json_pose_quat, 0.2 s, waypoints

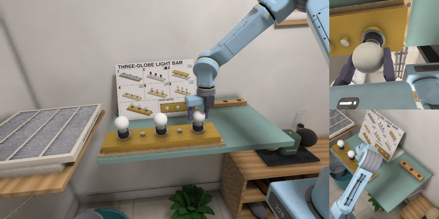R 293 -373 106, 0 1 -100, -99 -11 0, 54. Camera 477 218 432, -4 -90 -43, -100 7 -6
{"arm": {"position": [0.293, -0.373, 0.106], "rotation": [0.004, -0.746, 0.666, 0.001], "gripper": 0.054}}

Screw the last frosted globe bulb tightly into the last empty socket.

{"arm": {"position": [0.298, -0.353, 0.105], "rotation": [0.004, -0.407, 0.913, 0.000], "gripper": 0.045}}
